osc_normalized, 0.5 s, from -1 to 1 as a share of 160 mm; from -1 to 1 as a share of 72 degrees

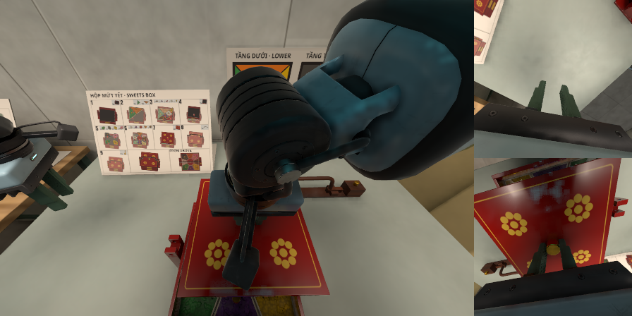R 362 -22 180, 17 0 -99, -1 100 0, 25. L 417 377 162, -1 0 -100, -92 -38 0, 29. Base. Head 0 41. Camera 220 0 450, 75 0 -66, 0 -100 0

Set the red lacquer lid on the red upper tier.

[-0.135, 0.120, -0.089, 0.001, 0.000, -0.003, 1.00, 0.000, 0.000, 0.000, 0.000, 0.000, 0.000, 0.47, 0.000, 0.000, 0.000, 0.000, 0.000]
